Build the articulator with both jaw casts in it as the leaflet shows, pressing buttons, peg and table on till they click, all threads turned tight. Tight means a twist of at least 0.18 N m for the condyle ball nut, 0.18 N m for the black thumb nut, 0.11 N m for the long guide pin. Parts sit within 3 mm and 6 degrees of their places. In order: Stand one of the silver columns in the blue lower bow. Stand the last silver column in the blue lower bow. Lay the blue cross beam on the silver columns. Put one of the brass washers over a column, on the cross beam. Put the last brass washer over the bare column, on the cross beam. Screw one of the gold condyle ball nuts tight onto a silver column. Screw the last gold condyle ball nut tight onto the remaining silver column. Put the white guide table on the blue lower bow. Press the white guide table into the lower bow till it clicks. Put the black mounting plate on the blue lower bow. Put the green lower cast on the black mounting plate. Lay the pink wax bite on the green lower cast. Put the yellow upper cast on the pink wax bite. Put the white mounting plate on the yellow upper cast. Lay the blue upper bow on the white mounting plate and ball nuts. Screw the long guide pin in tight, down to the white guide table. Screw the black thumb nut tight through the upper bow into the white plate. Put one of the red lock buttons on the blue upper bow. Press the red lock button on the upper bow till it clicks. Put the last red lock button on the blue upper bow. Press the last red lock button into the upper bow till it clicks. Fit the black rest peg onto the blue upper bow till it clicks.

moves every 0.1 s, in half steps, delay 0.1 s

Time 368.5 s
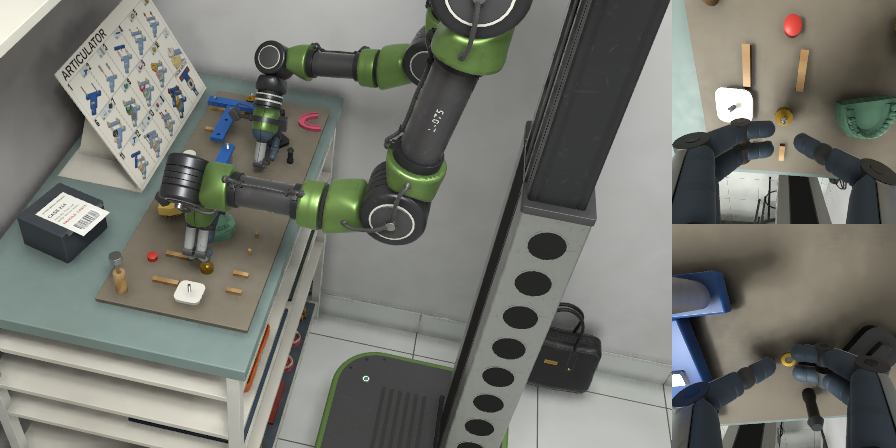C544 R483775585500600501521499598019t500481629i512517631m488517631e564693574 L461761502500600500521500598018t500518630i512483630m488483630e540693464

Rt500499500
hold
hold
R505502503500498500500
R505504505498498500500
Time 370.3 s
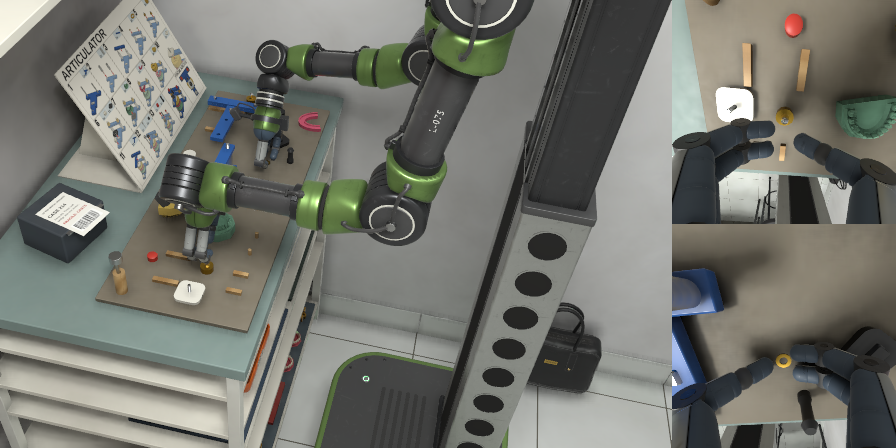C544 R484776586500600499520501598015t500482629i512514631m488515631e564693574 L461761501500600500521500598018t500518630i512483630m488483630e540693464

Rt500505500i500495500m500495500
Rt500505500i500495500m500495500
Rt500504500i500495500m500495500
Rt500504501i500496500m500495500
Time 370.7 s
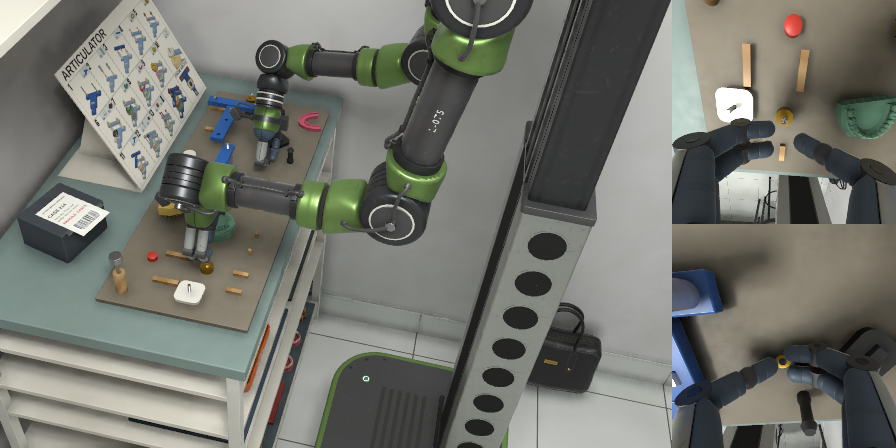C544 R484776587500600499520501598005t500486629i512508631m488509631e564693574 L461761501500600500521500598018t500518630i512483630m488483630e540693464

Rt500504501
Rt500501500i500499499m500499499
Rt500502498i500497498m500498498
Rt500503498
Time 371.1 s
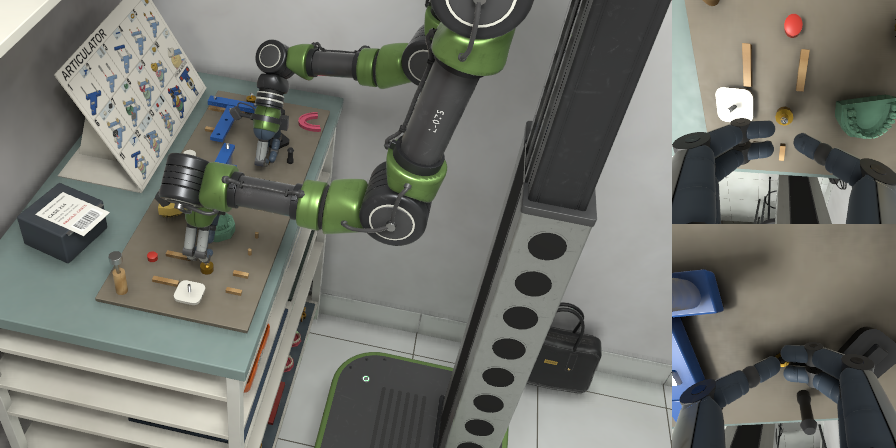C544 R484775587500600499520501598001t500488630i512506632m488506631e564693574 L461761501500600500521500598018t500518630i512483630m488483630e540693465

Rm500497498
Ri500497498
hold
hold
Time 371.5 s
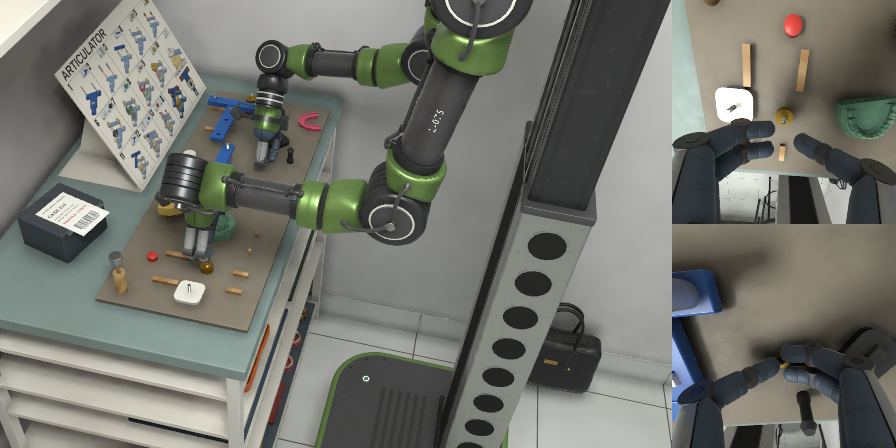C544 R484776587500600499520501598001t500487629i512506631m488506630e564693574 L461761502500600500521500598018t500518630i512483630m488483630e540693465

Lt500502502i500498502m500498502
Lt500515512i500486512m500486512
Lt500535518i500465518m500465518
Lt500548513i500456514m500455514
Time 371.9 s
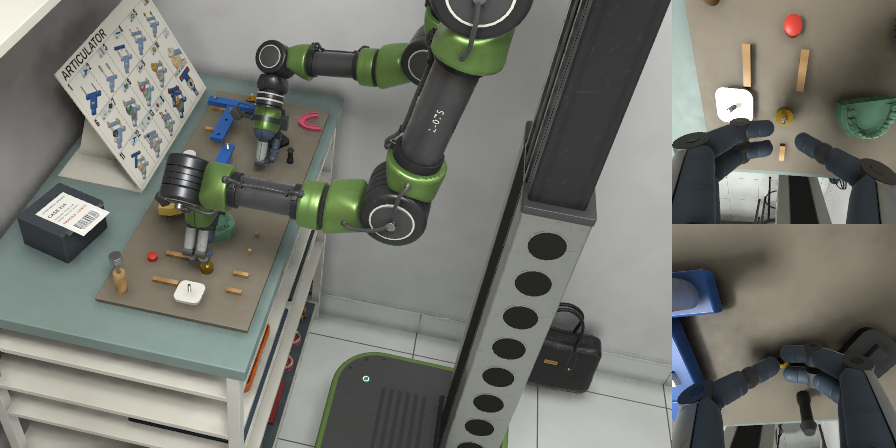C544 R484776587500600499520501598001t500487629i512505631m488506630e564693574 L461761501500600500521500598025t500522633i512480634m488480634e540693465

Lt500541504i500461505m500461505
Lt500525499i500477500m500477499
Lt500512498i500486498m500486498
hold
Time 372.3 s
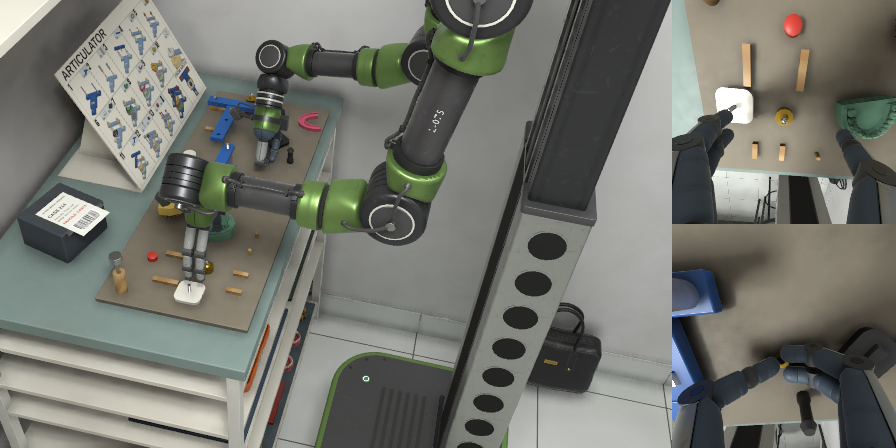C544 R484776587500600499520501598001t500487629i512505631m488506630e564693574 L461761501500600500521500598120t500571646i512433648m488433648e540693465

Li500496499
R504498501 Lt500491500i500508500m500509500
R504488501 Lt500488500i500512500m500512500
R502468498 Lt500489500i500511500m500511500
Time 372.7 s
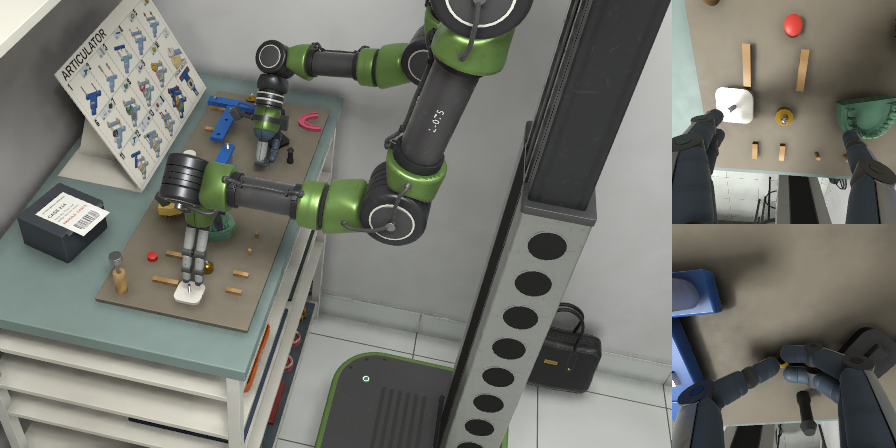C544 R484776587500600500520500598001t500487629i512505631m488506630e564693574 L461761501500600500521500598126t500574646i512428647m488428647e540693465

R494442493 Lt500490499i500510499m500510499
R478418482 Lt500489500i500510500m500510500
R456402466 Lt500497500i500501500m500501500
R435402452 Lt500498500i500502500m500501500
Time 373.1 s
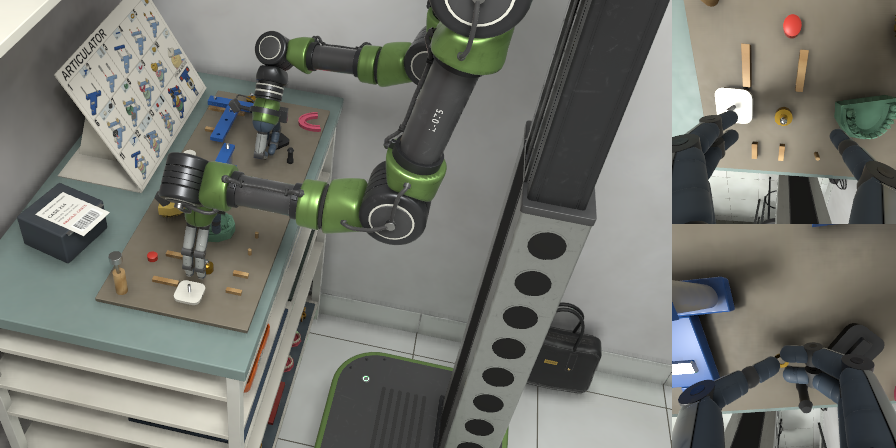C544 R483769586500600500520500598001t500487630i512505631m488506630e565693574 L461761502500600500521500598098t500558646i512444647m488443647e540693465

R423414443 Lt500499500i500501500m500501500
R423436445 Lt500494500i500505500m500505500
R437460454 Lt500499500i500499500m500499500
R459478468500500500500 Lt500496500i500503500m500502500
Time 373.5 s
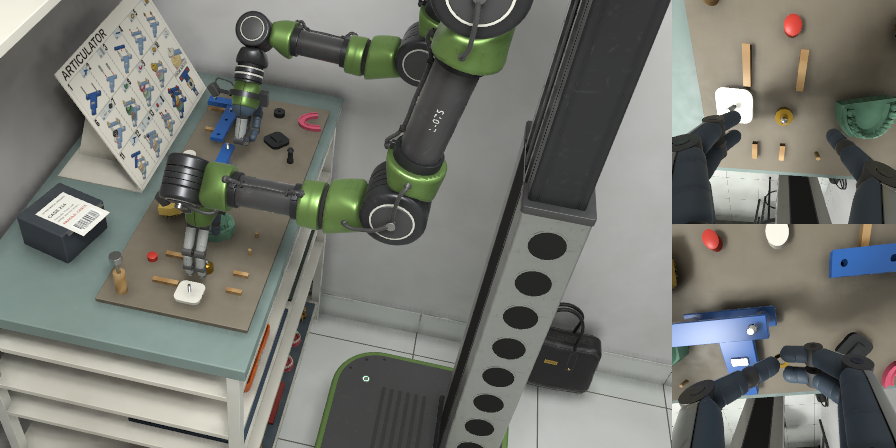C544 R472755578500600500520500598001t500487630i512505631m488506630e559692574 L461761502500600500521500598092t500555646i512446647m488445647e540693465

R480490482 Lt500499500i500501500
Lt500497500i500502500
Lt500494500i500504500m500504500
R500498500 Lt500501500i500500499m500501500
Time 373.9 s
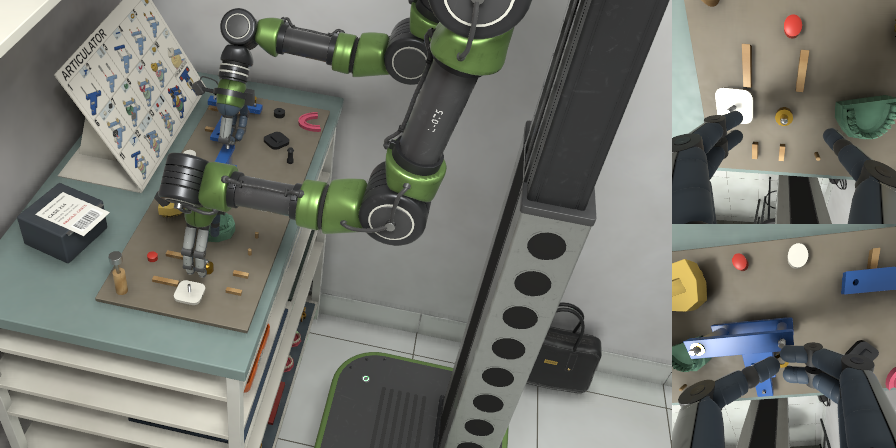C544 R466752574500600500520500598001t500487630i512505631m488506630e554691574 L460761502500600500521500598088t500553646i512447647m488447647e540693464

hold
Li500498500
hold
hold
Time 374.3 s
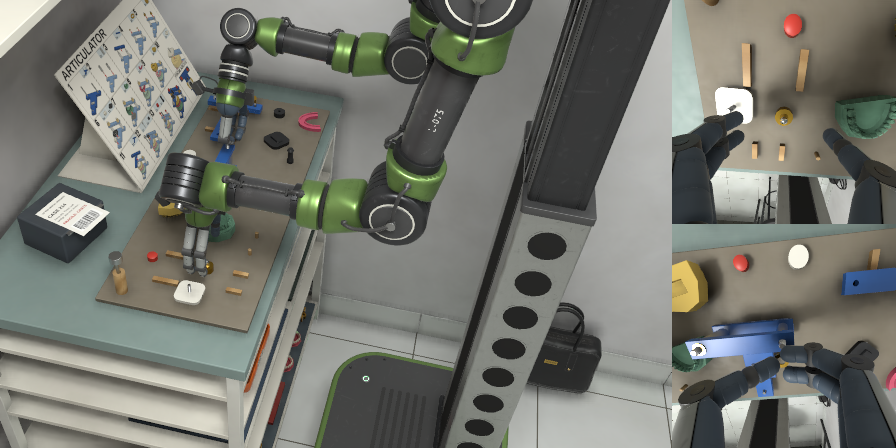C544 R466752574500600500520500598001t500487630i512505631m488506630e554691574 L461761502500600500521500598087t500553646i512448646m488448647e540693464

hold
R495500503496500503500 Lt500496500i500505500m500504500
R487504507491500506500
R485508507491500506500 Lt500496500i500505500
R489514506493500504500 Lt500499500i500501500m500500499
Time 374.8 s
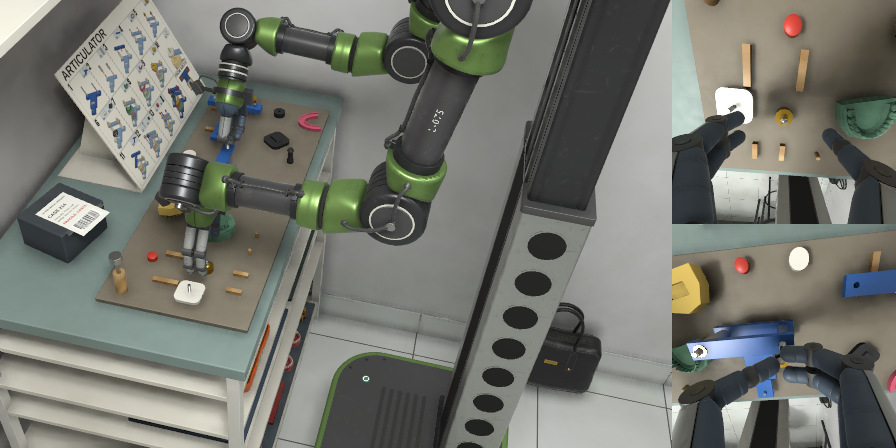C544 R465752574499600499520502598001t500487630i512505631m488506630e553691574 L461761502500600500521500598083t500551646i512450647m488451647e540693464

R495516503 Lt500496500i500503500m500503500
R498516500 Lt500498500i500502500m500502500
R500512500 Lt500497500i500503500
R502506500 Lt500500499i500501500
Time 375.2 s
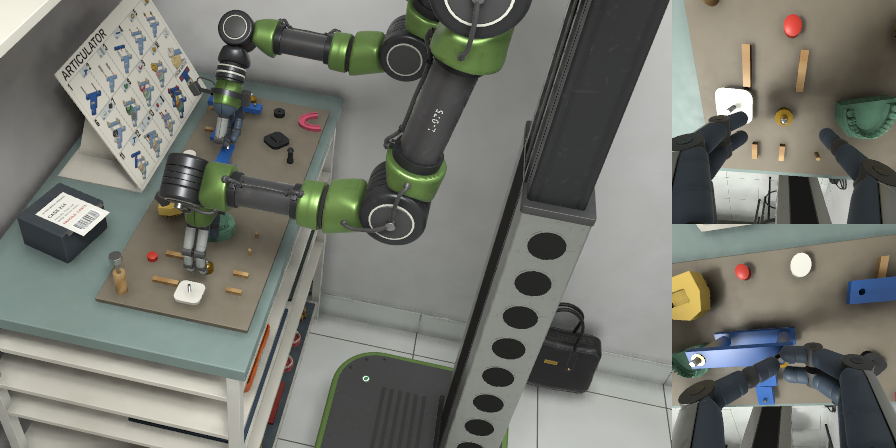C544 R463755575498600495520505598001t500487630i512505631m488506630e552691575 L460761502500600500521500598077t500547646i512453647m488453647e540693464

Lt500500499
Lt500501500
hold
hold
Ri500499500m500499500 Lt500490500i500508500m500508500
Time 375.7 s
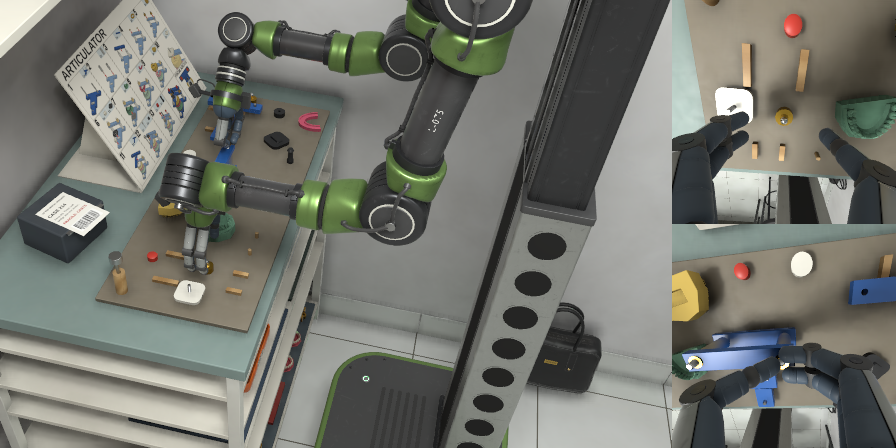C544 R463756575498600495520505598000t500488630i512504630m488505630e552691575 L461761502500600500521500598077t500548645i512454647m488453647e540693464

Rt500499499i500505500m500505500 Lt500488500i500512500m500512500
Rt500495500i500511501m500510501 Lt500488500i500512500m500512500
Rt500494500i500512501m500512501 Lt500488500i500512500m500512500
Lt500498500i500501500m500502500
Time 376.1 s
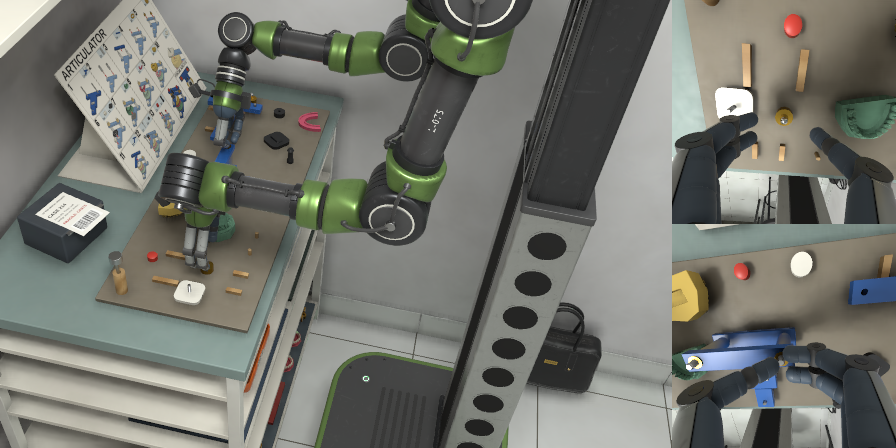C544 R463756575498600495520505598008t500485629i512510630m488511630e552691575 L460761502500600500521500598054t500536645i512465647m488464647e540693464

Ri500505500 Lt500494499i500504499m500504499
Lt500499500i500501500m500501500
Lt500496499i500504499m500504499
Lt500498500i500503500m500503500
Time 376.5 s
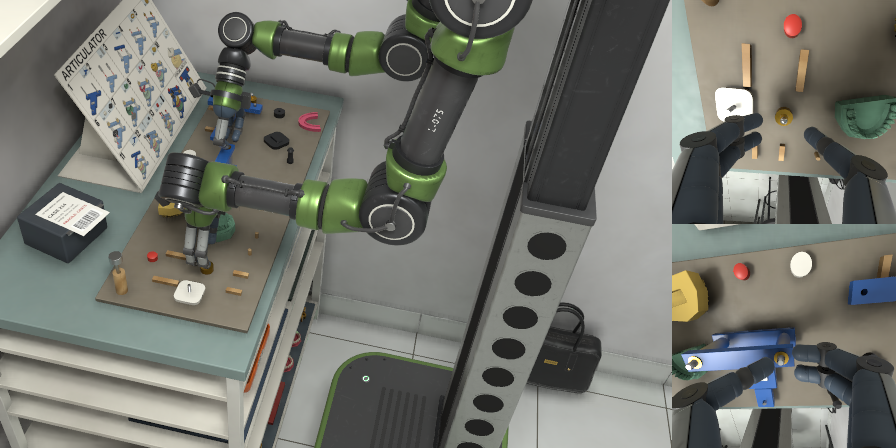C544 R463756575498600495520505598018t500482629i512517631m488517631e552691575 L461761502500600500521500598043t500530645i512470646m488470646e540693464

Li500501500m500502500
Lt500495500i500503500m500503500
Lt500500501i500500501m500501500
Lt500497500i500503500m500503500
Lt500502500i500501500m500501500
R502492498 Lt500501500
R504480497
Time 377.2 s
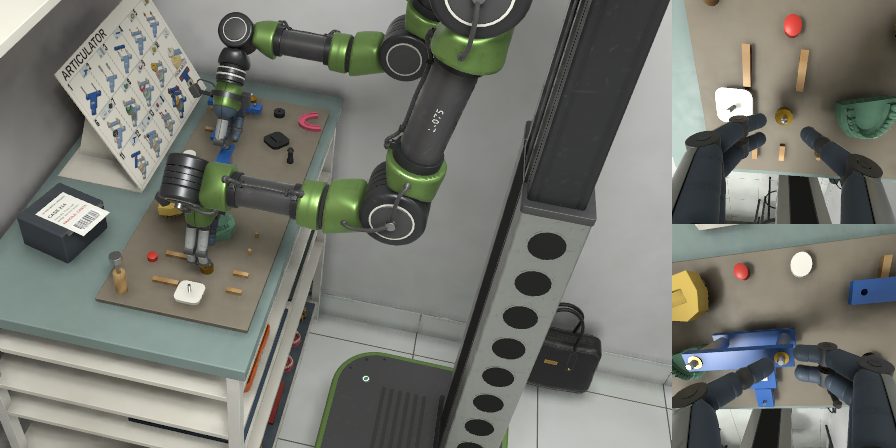C544 R463756575498600495520505598018t500482629i512517631m488517631e552691575 L461761502500600500521500598037t500527645i512473646m488473646e540693464

R512472491500500502500
R531470481501500506500
R558482465504500509500
R587498447507500513500
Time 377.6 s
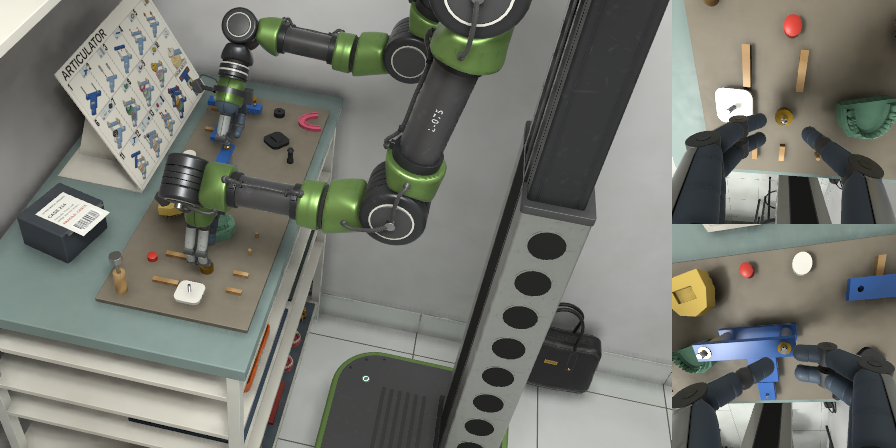C544 R465752574496600496520505598018t500482629i512517631m488517631e554691574 L460761502500600500521500598038t500528645i512473646m488473646e540693464

R608516432510500516500
R619528426510500520500
R614536429510500520500
R601538438508500517500
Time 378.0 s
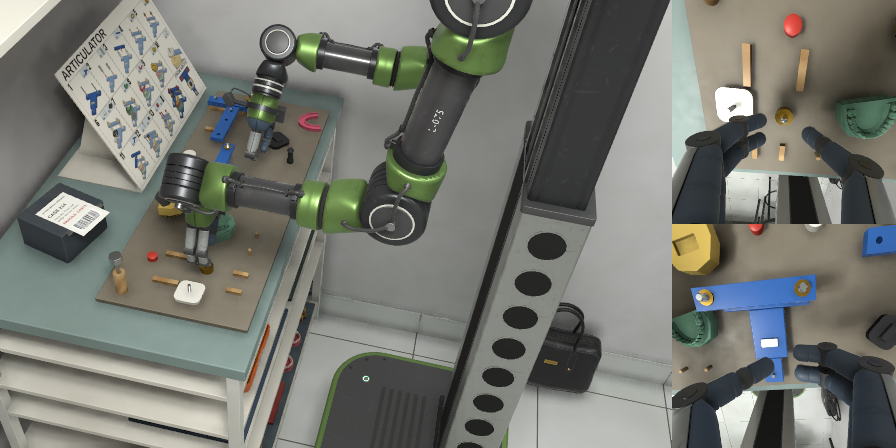C544 R481755564487599501520502598018t500482629i512517631m488517631e574694570 L461761502500600500521500598038t500528645i512473646m488473646e540693464

R580536451505500513500
R556528466
R536520478501500506500
hold
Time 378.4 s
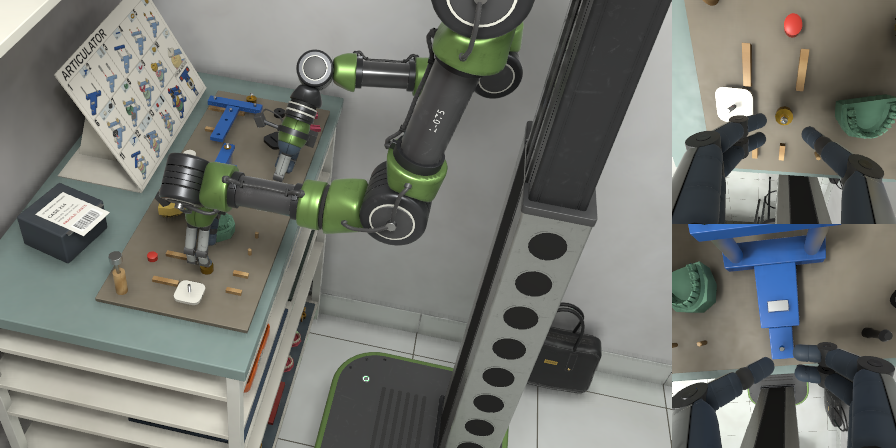C544 R493760556480598504520500598018t500482629i512517631m488517631e593693569 L461761502500600500521500598038t500528645i512473646m488473646e540693465

hold
hold
hold
hold
Rt500498502i500502502m500502502
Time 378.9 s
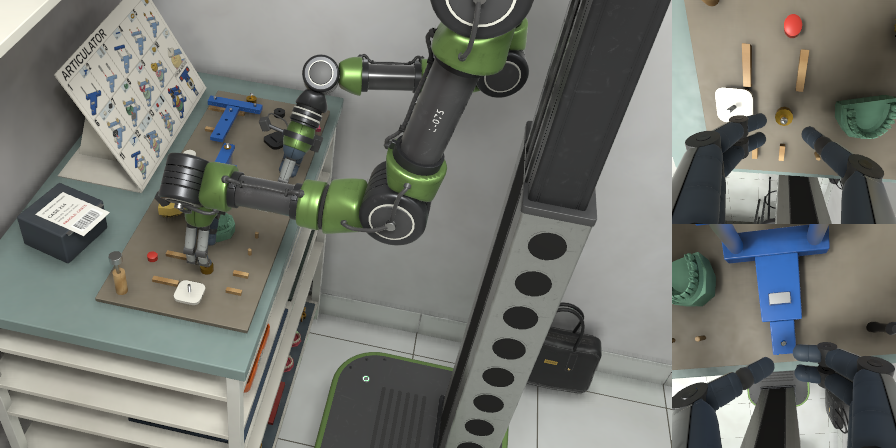C544 R495761555479598504520500598018t500482629i512517631m488517631e595692569 L461761502500600500521500598038t500528645i512473646m488473646e540693465

Rt500485512i500514511m500514511
Rt500465518i500535517m500534517
Rt500452514i500544514m500544514
Rt500459505i500539506m500539506
hold
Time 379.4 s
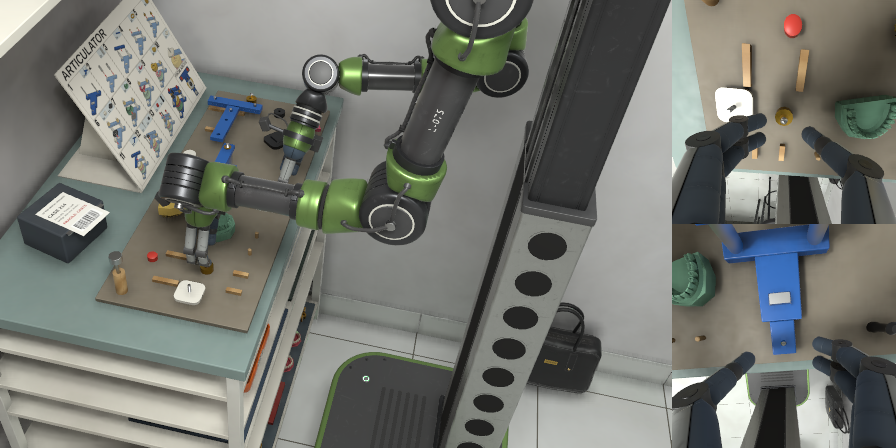C544 R495761555479598504520500598079t500451647i512547647m488547648e595692569 L461761502500600500521500598038t500528645i512473646m488473646e540693465

Rt500489498i500514498m500514498
hold
hold
Rt500509500i500492500m500492500 Lt500498500i500501500m500501500
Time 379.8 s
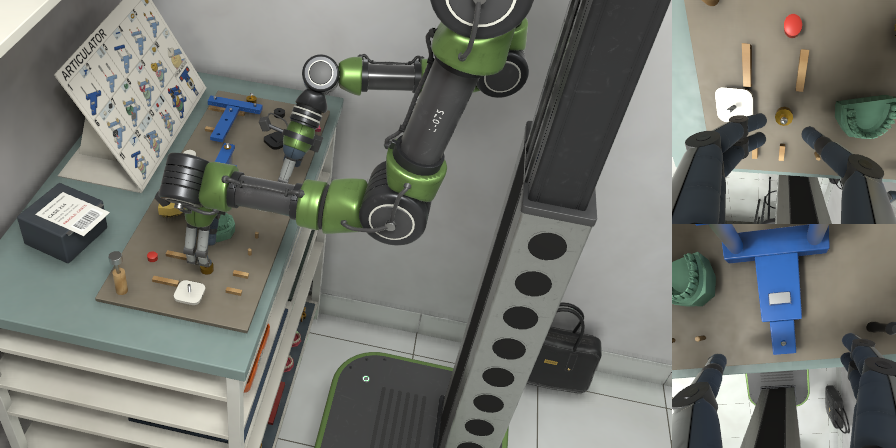C544 R495761555479598504520500598126t500426646i512572647m488572647e595692569 L461761502500600500521500598038t500528645i512473646m488473646e540693465

Rt500512500i500488500m500489500 Lt500489497i500508498m500508498
Rt500511499m500489499 Lt500497500i500502500m500502500
Rt500510499i500490499m500491499 Lt500489497i500509498m500509498
Rt500503500i500498500m500499500 Lt500503501i500499501m500499501
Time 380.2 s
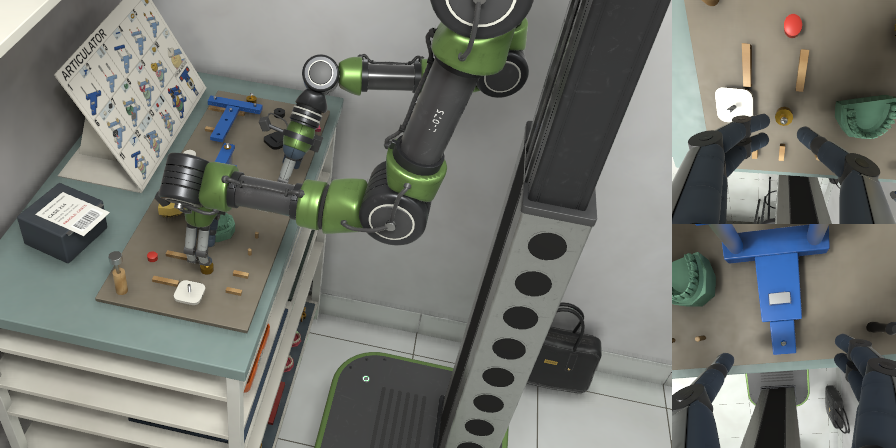C544 R495761555479598504520500598109t500436646i512562647m488562647e595692569 L461761502500600500521500598027t500522644i512477645m488477645e540693465

Rt500513501i500490501m500490501 Lt500503501i500499501
Rt500503500i500498500m500498500
Rt500514501i500490501m500489501
Rt500497499i500502499m500501499
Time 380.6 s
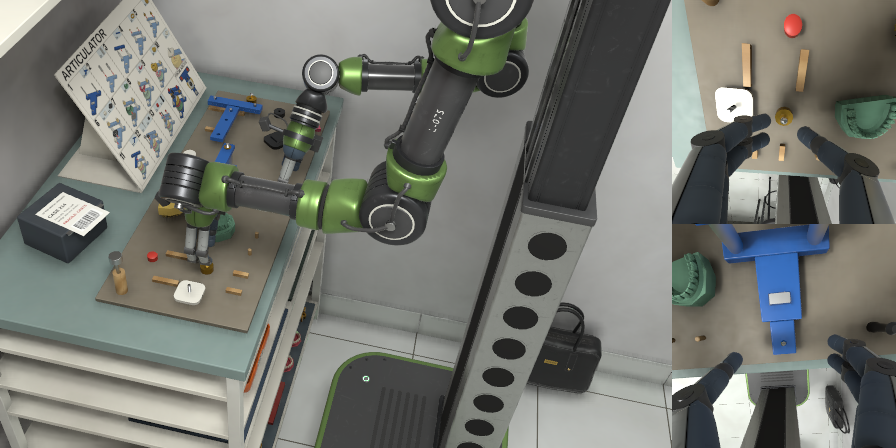C544 R495761555479598504520500598091t500446646i512554647m488555647e595692569 L461761502500600500521500598029t500524645i512477646m488477646e540693465

Ri500502499
Rt500504499i500496499m500496499
Rt500511500i500489500m500489500
Rt500512500i500488500m500488500
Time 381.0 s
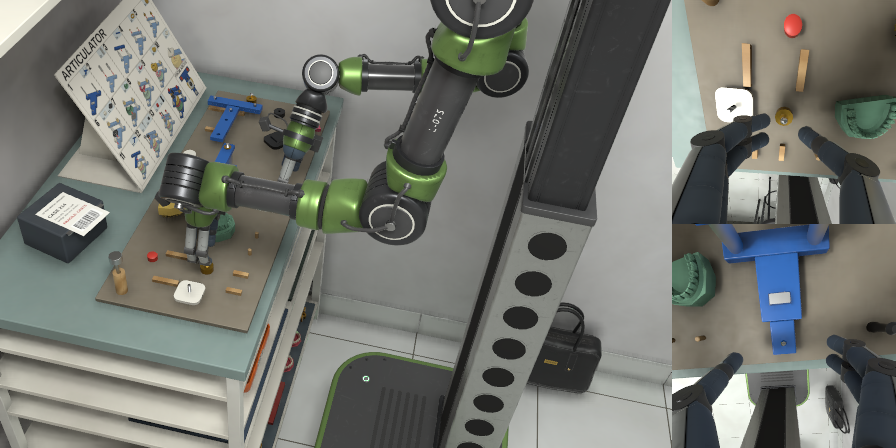C544 R495761555479598504520500598090t500446646i512554647m488554647e595692569 L461761502500600500521500598030t500524645i512477646m488477646e540693465

Rt500501500i500499500m500499500
Rt500508500i500494500m500494500
Rt500503500i500497500m500497500
Rt500504500i500495500m500495500
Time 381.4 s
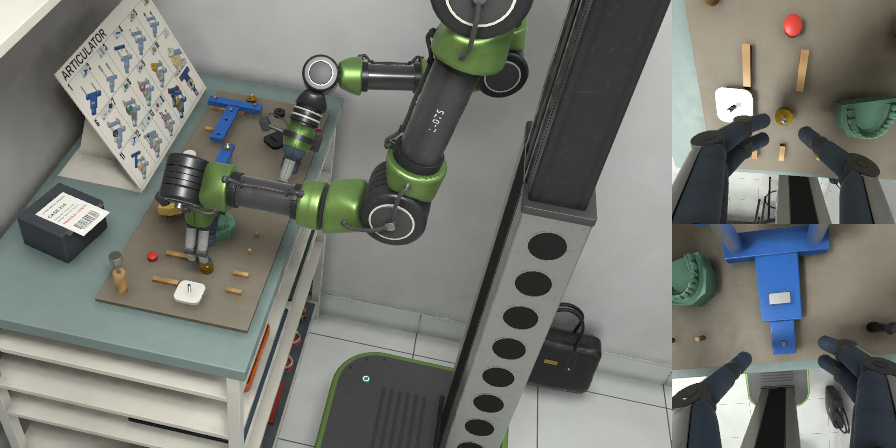C544 R495761555479598504520500598072t500456646i512545647m488545647e595692569 L461761502500600500521500598030t500524645i512477646m488477646e540693465

Rt500505499i500496499m500496499
R500506500t500513498i500490499m500490499
R494520501500502498500t500505500i500495500m500495500
R490534502i500495500m500495500
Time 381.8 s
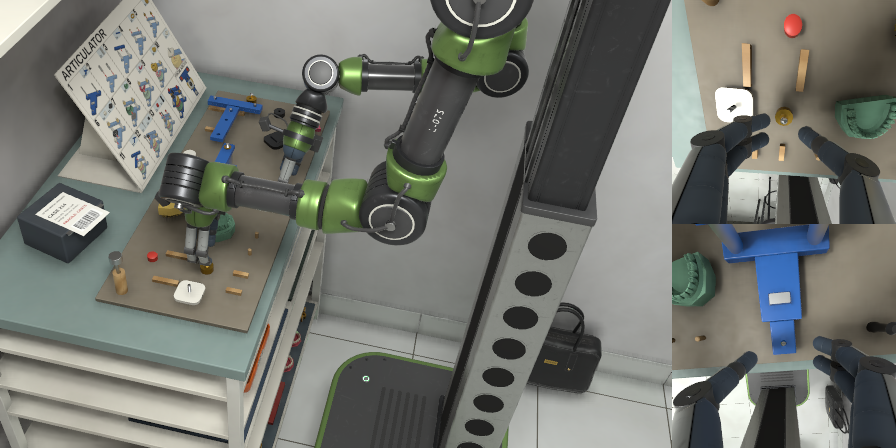C544 R495761555479598504520500598057t500464645i512538646m488538646e595692569 L461761502500600500521500598030t500524645i512477646m488477646e540693465

R490546502t500505500i500495500m500495500
R494546501t500499500i500498500m500498500
R498538500
R500526500
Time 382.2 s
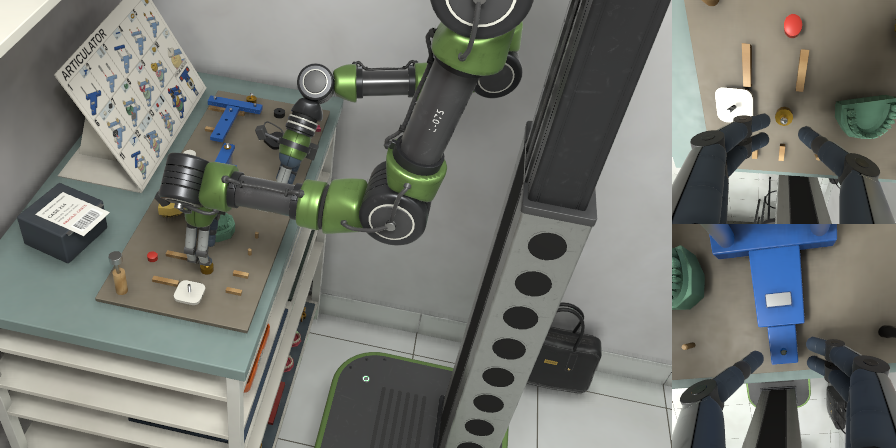C544 R493767556480598504521500598046t500469645i512532646m488532646e592693569 L460761502500600500521500598030t500524645i512477646m488477646e540693465

hold
hold
hold
Rt500505500i500496500m500496500
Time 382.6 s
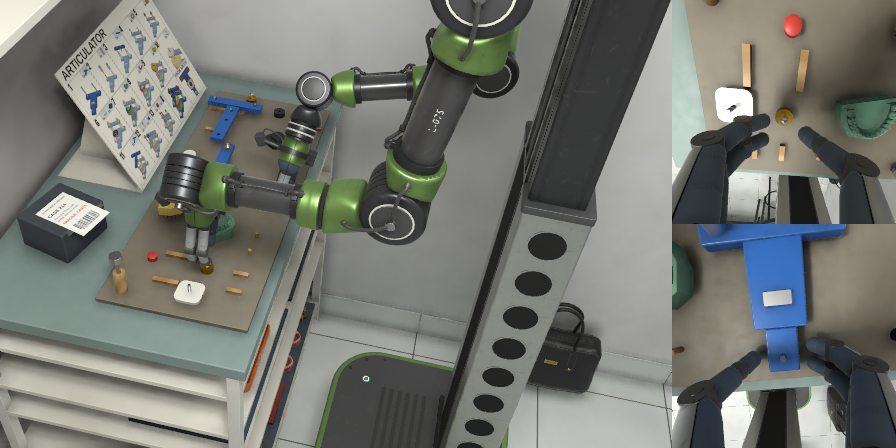C544 R493771556480598504521500598049t500466645i512532646m488532646e591693569 L461761502500600500521500598030t500524645i512477646m488477646e540693465

hold
Ri500496500m500496500
Rt500505500i500496500m500496500
Ri500496500m500496500
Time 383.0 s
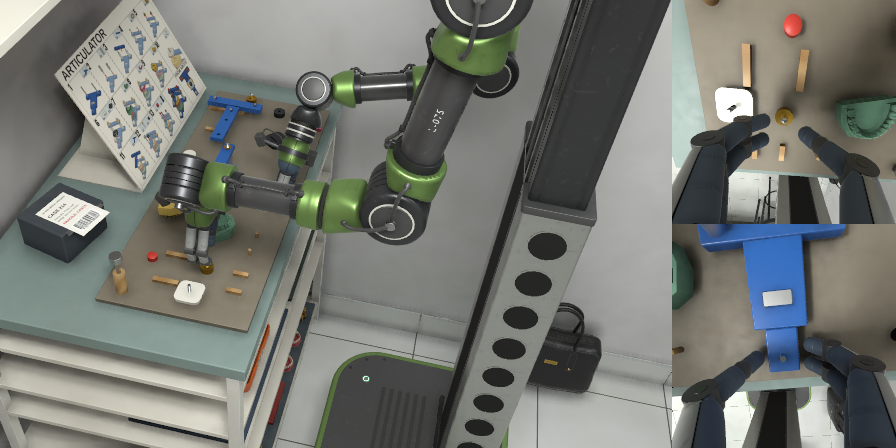C544 R493771556480598504521500598042t500470645i512529646m488529646e591693569 L461761502500600500521500598030t500524645i512477646m488477646e540693465

Rt500504500i500496500m500496500
Rt500504500i500496500m500496500
Rt500504500i500496500m500496500
Rt500499500i500496500m500496500
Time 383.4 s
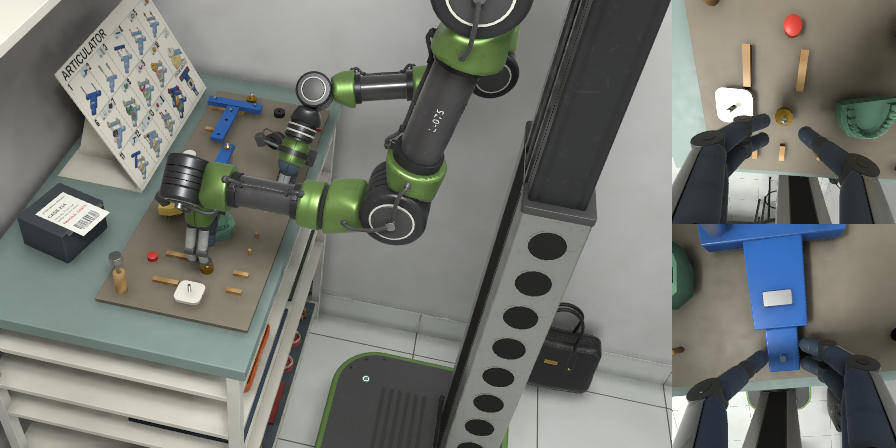C544 R493771556480598504521500598033t500474645i512525646m488525646e591693569 L461761502500600500521500598030t500524645i512477646m488477646e540693465

Rt500501500i500501500m500501500
Rt500510497i500493498m500493498
Rt500521492i500486495m500486495
Rt500527488i500480493m500480493
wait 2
Rt500524490
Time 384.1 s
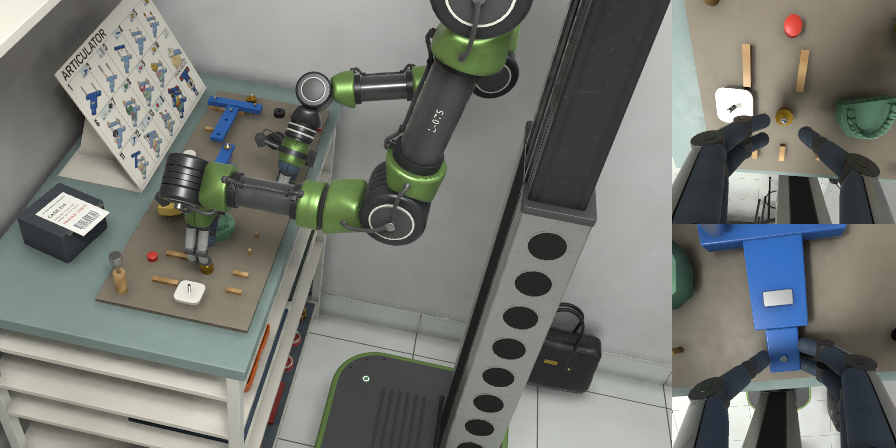C544 R493771556480598504521500598028t500478644i512523646m488523646e591693569 L460761502500600500521500598030t500524645i512477646m488477646e540693465

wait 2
L502514502500500502500
L505530503
L505546503
L505550503
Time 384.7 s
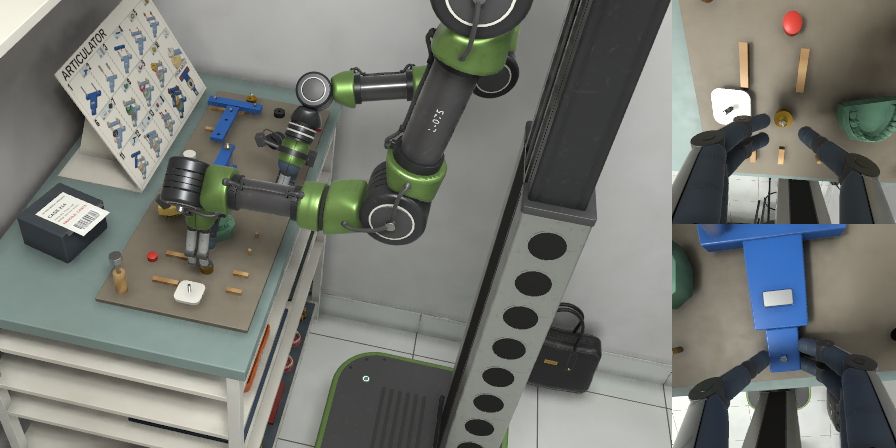C544 R493771556480598504521500598028t500478644i512523646m488523646e591693569 L461764502500600500521500598031t500524645i512477646m488477646e540693465

L502544502
L502534500
L502520500
hold
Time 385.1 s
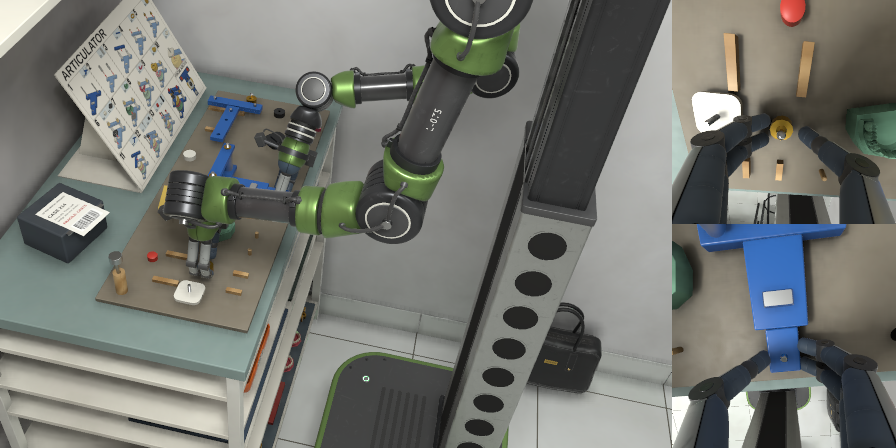C544 R493771556480598504521500598028t500478644i512523646m488523646e591693569 L461771502500600500521500598031t500524645i512477646m488477646e539693465

hold
Lt500496500i500504500m500504500
Li500505500
Lt500496500m500504500
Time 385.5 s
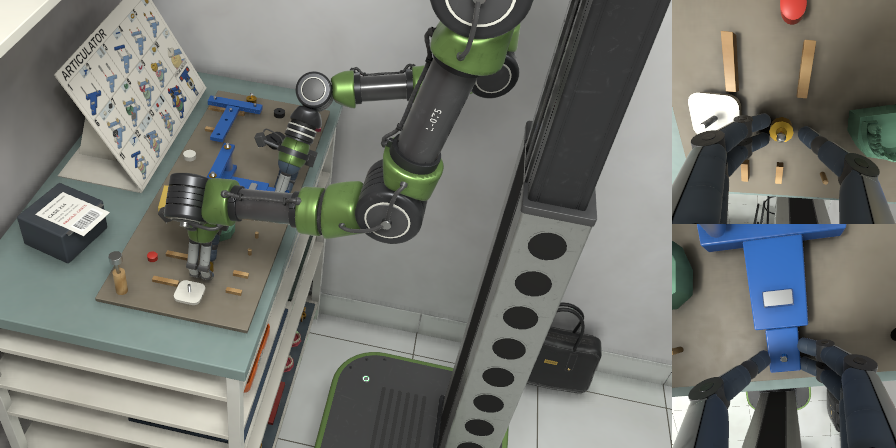C544 R493771556480598504521500598028t500478644i512523646m488523646e591693569 L461771502500600500521500598028t500523645i512478647m488478646e538693465

Lt500495500i500505500m500504500
Li500505500m500504500
Lt500495500m500504500
Lt500498499i500501499m500501500
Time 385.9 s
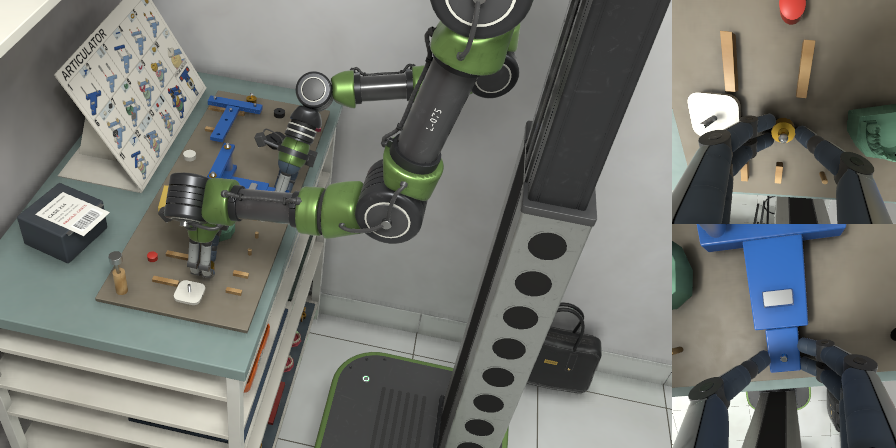C544 R493771556480598504521500598028t500478644i512523646m488523646e591693569 L461771502500600500521500598020t500520646i512483647m488483646e538693465

Lt500494498i500504498m500503499
L502502498t500490496i500507497m500505498
Lt500490496i500508497m500506497
Lt500490497i500509498m500506498
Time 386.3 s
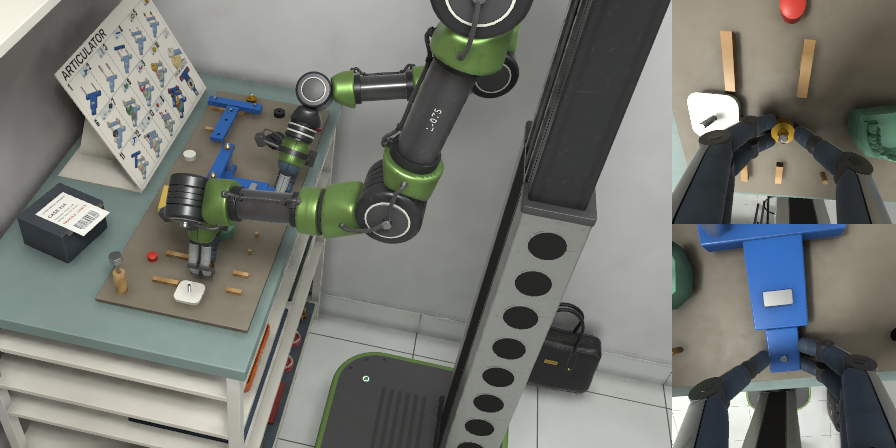C544 R493771556480598504521500598028t500478644i512523646m488523646e591693569 L461772502500600500521500598017t500518645i512483646m488484646e538693465

hold
hold
L502482502500498500500
L503462505500494500500
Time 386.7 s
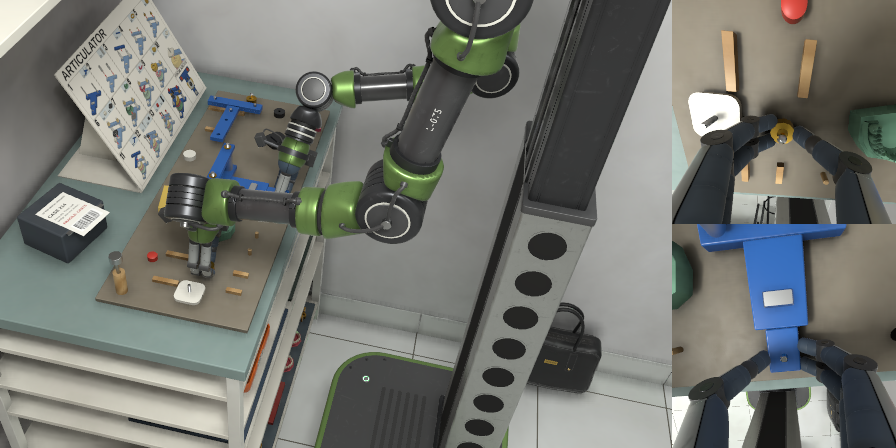C544 R493771556480598504521500598028t500478644i512523646m488523646e591693569 L461772502500600500520500598016t500517645i512484646m488484646e538693465

L501436524500482500500
L502416549500468500500
L501408582500450500500
L502412608502438500500
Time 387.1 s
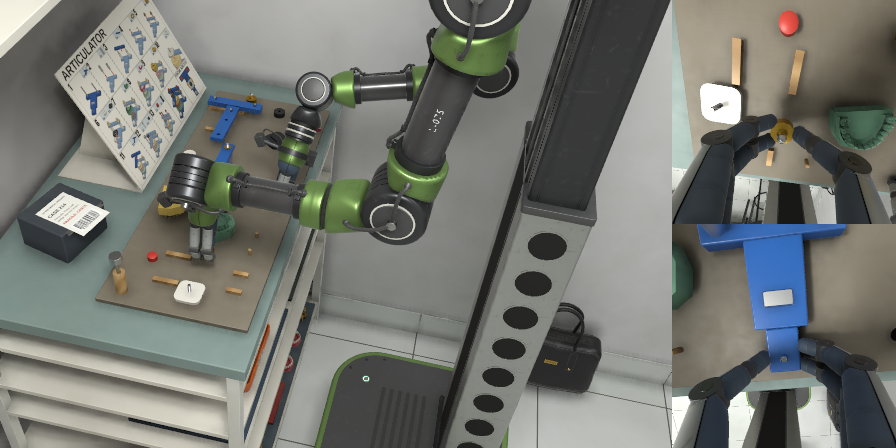C544 R493771556480598504521500598028t500478644i512523646m488523646e591693569 L461762506500600499510501600016t500517645i512484647m488484646e541693465

L500422627502428500500
L500434637502426502500
L499446643502426502500
L502460645502430502500
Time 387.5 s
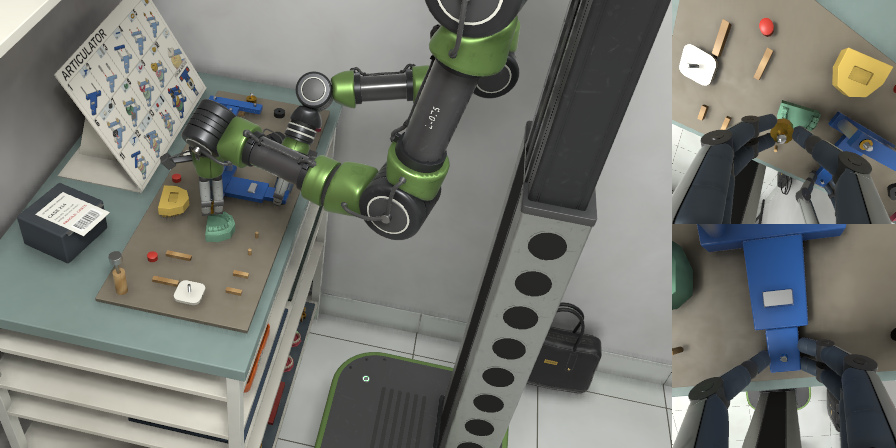C544 R493771556480598504521500598028t500478644i512523646m488523646e591693569 L460750526500600499472501596016t500517645i512484647m488484646e541693467

L501476633502440502500
L504490616502452502500
L502500587502466502500
L502504561502478500500
